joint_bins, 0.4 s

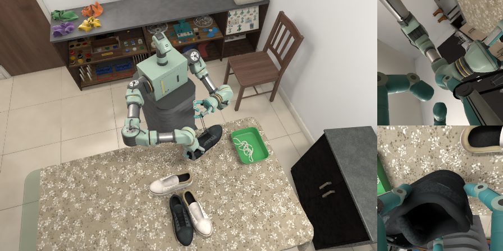R joints 106 39 -103 98 -98 90 -2, 511 -158 247, -1 21 -98, -85 -52 -10, 91, tips 0 -57 147, 46 22 146, -46 22 147. L joints 48 6 -16 120 109 -87 2, 435 -76 448, 5 -100 -2, 19 3 -98, 9, tips 0 0 147, 16 -9 109, -16 -10 109. Torso joints 354. Base. Camera 994 -568 1564, -41 32 -85, 64 77 -1

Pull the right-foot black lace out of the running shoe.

128 128 128 128 128 128 128 135 128 128 128 128 128 128 128 128 128 130 128 129 134 128 125 135 17 128 127 128 128 128 128 128 128 128 128 128 128 128
